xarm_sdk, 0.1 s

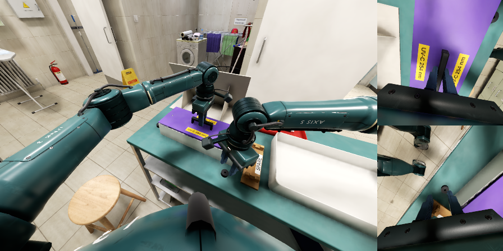R 338 -109 92, -1 0 -100, 89 45 0, 35. L 535 -27 110, 1 0 -100, -90 44 -1, 14. Base. Camera 113 5 466, 74 5 -67, 6 -100 0
right.set_servo_cartesian([337.7, -109.4, 91.8, -179.7, -0.2, 117.0])
right.set_gripper_position(274)
left.set_servo_cartesian([535.2, -26.7, 109.6, -179.6, 0.0, -116.1])
left.set_gripper_position(105)
base.move(0.0, 0.0, 0.0)

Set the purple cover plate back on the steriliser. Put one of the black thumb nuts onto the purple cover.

right.set_servo_cartesian([337.2, -109.4, 92.3, -179.8, -0.2, 117.0])
left.set_servo_cartesian([534.1, -26.7, 105.6, -179.1, 0.3, -116.1])
left.set_gripper_position(1)
